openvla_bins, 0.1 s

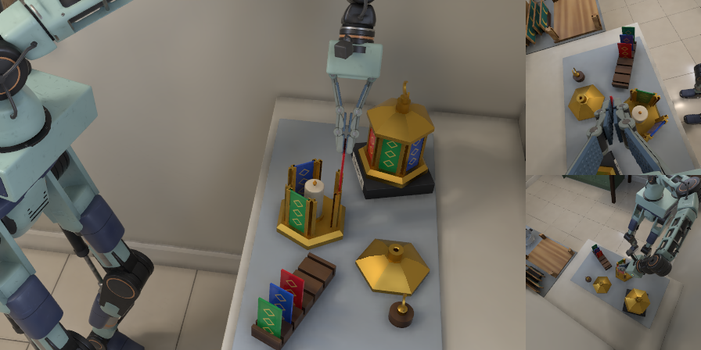R 152 -60 1242, -9 98 16, -99 -10 10, 3. Base. Camera 1073, 0 -71 -71

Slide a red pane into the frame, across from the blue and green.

128 133 132 128 128 128 0 128 128 128
